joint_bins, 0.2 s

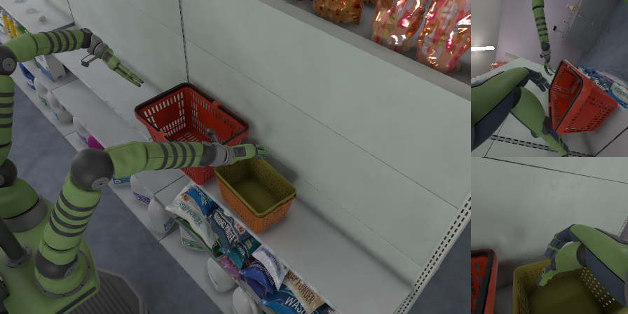R joints -17 20 -26 102 68 -10 -40, 763 -338 579, 50 25 -83, 74 -62 25, 50, tips 15 8 146, 23 73 143, 6 73 144. L joints -20 23 -42 87 -115 -81 32, 668 245 660, 53 -41 -74, 22 91 -35, 118, tips 15 28 141, 23 -110 144, 6 -110 144. Torso joints 461. Camera 28 -1091 1658, 46 52 -72, 74 -67 -1

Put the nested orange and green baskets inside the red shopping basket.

100 147 77 111 133 164 113 109 128 128 128 128 128 128 128 128 128 125 112 125 140 118 128 128 255 128 128 128 128 128 128 128 128 128 128
